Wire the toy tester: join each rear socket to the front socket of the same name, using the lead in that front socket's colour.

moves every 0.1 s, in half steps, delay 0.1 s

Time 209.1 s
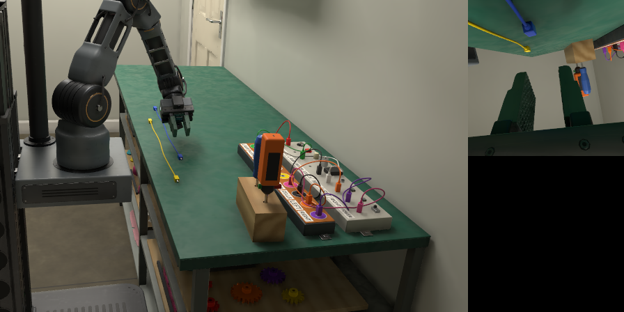C521 R469626618527553420595495529028e429530617

R502512494
hold
R500500500500500500500
hold
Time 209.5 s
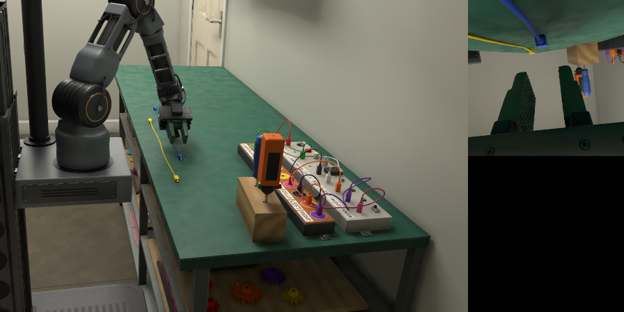C521 R469630616525550417596500529028e431533620

R502506496
R503512488
R505520482
R505524480500502498500
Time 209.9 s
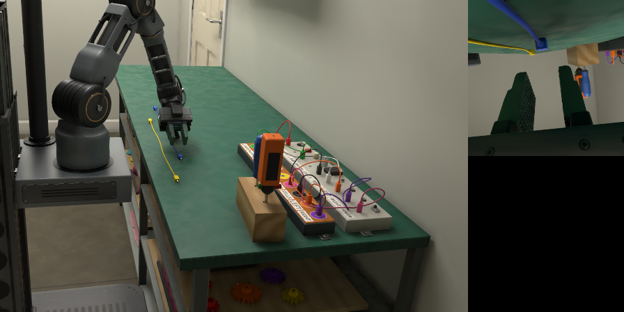C521 R469632614525550417596500529028e433534620

R505524480
R505520482500500500500
R503518486
R504516494
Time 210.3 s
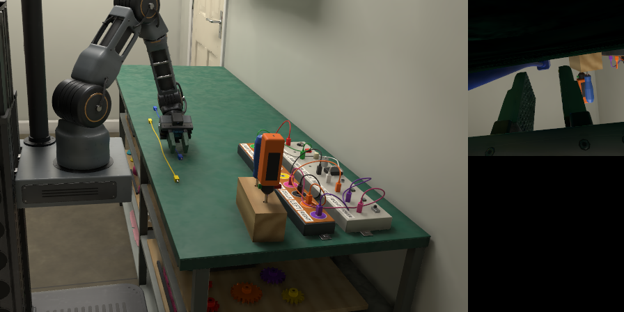C521 R470637610524550417596500528028e436536622

R502510500
hold
hold
R500502500500500500472
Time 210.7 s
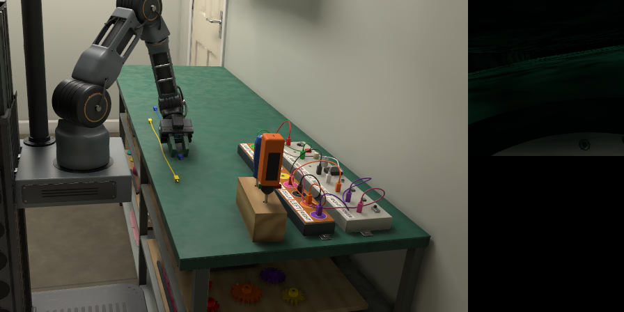C521 R470638610524549417596500528028e436537622

hold
hold
hold
hold
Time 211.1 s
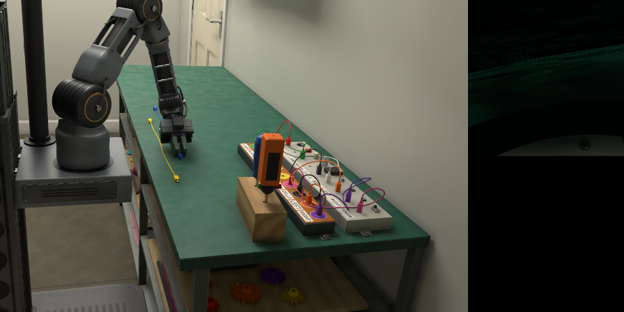C521 R470638610525549417596499528011e436537622

R498502500
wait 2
R502482500502500502500
R508462499504502502500
R530444500512510503500
